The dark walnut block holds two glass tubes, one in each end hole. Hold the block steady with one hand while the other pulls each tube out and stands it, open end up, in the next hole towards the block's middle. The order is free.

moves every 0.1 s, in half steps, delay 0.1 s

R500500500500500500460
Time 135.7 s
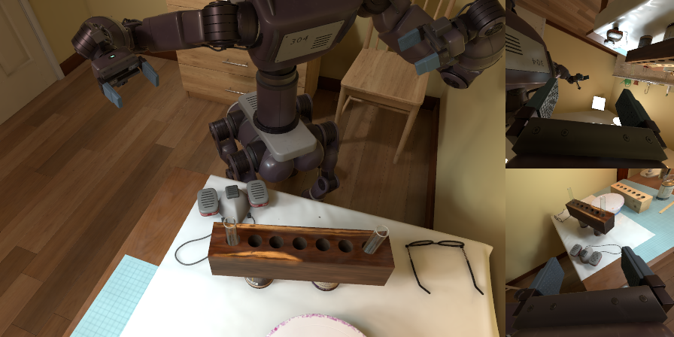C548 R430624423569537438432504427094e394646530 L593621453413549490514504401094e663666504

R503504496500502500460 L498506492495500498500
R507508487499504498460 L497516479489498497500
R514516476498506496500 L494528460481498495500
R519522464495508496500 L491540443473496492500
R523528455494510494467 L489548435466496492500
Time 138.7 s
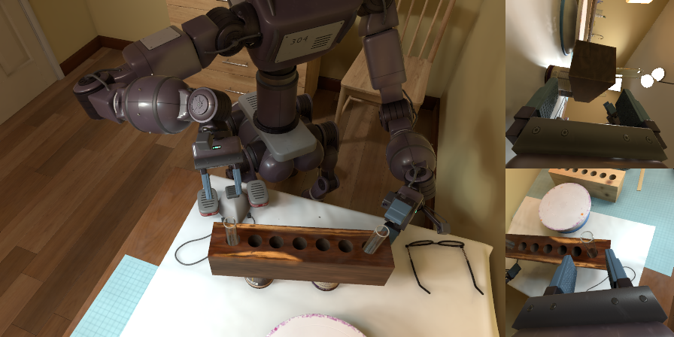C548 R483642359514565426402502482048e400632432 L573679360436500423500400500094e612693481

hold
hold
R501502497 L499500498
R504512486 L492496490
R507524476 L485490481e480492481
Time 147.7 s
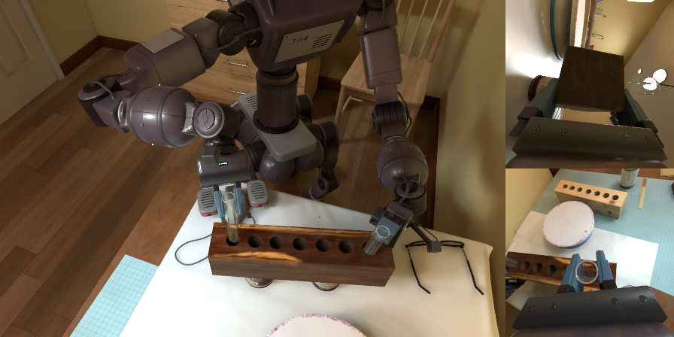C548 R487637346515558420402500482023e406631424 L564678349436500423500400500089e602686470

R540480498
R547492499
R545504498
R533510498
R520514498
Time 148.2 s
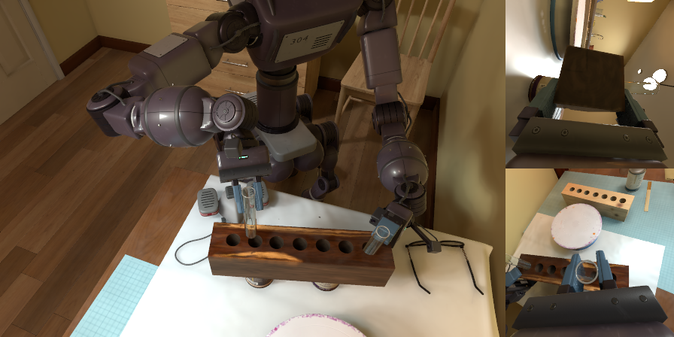C548 R497636345514558420402500482023e414634416 L564678349436500423500400500089e602686470

R507514501
R501510502
hold
hold
R500512500
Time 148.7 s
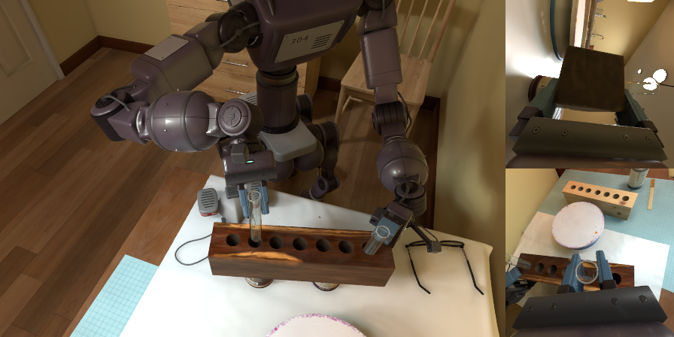C548 R498638345515558420402500482023e415635416 L564678349436500423500400500089e602686470

R500524500
R500540500
R498548501e494516510
R498558501
R500558500
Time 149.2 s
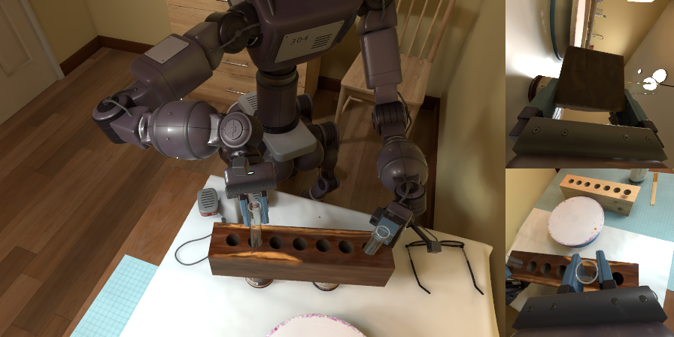C548 R497648345515558420402500482023e414640418 L564678349436500423500400500089e602686470

R501548502
R500528500501500502525
hold
R501502502
hold
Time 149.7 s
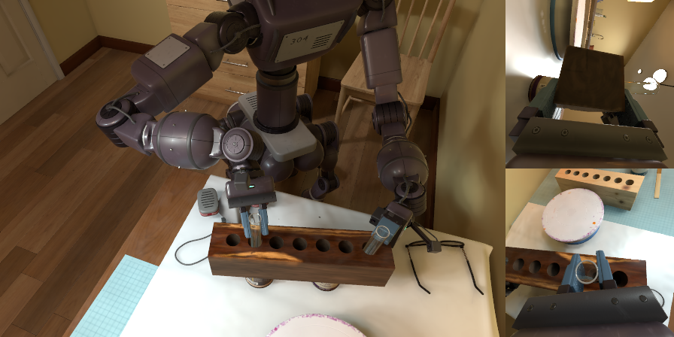C548 R498655345514559420402500482023e414643419 L564678349436500423500400500089e602686470

hold
hold
hold
hold
R496488514
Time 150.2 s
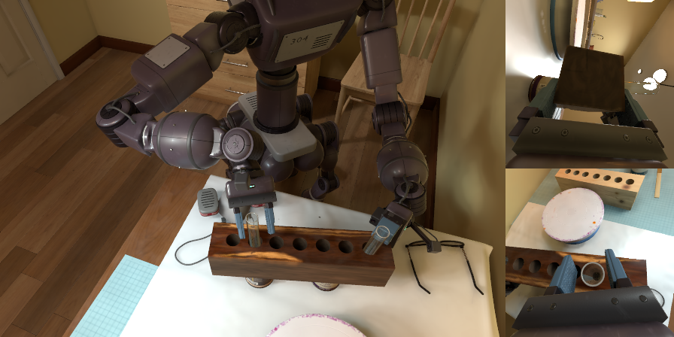C548 R498655345514559420402500482048e414643419 L564678349436500423500400500089e602686470

R492476532
R489462550
R490454560
R501450564500498500500e480458509
R518454558500496500500e497476495
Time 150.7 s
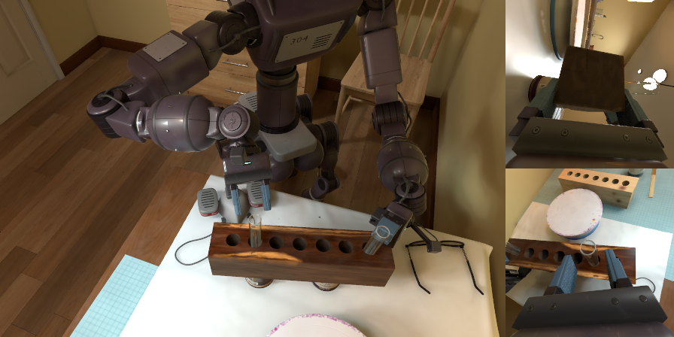C548 R496646358515559420402500481048e409636422 L564678349436500423500400500089e602686470

R555468534502492499500e538516465
R588486506504488500500e576542440
R607494491503486501500
R609494490503488501500
R608492493504488500500
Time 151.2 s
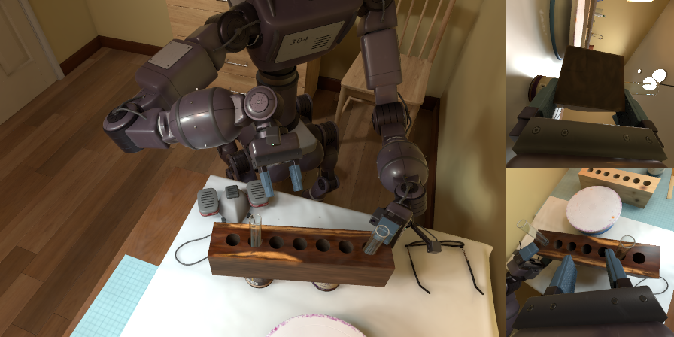C548 R517641360522560423404500473048e427643408 L564678349436500423500400500089e603687470

R607494491504486500500
R607494491503486501500
R604496490503486501500
R600502486503488501500
R587508479504490498500
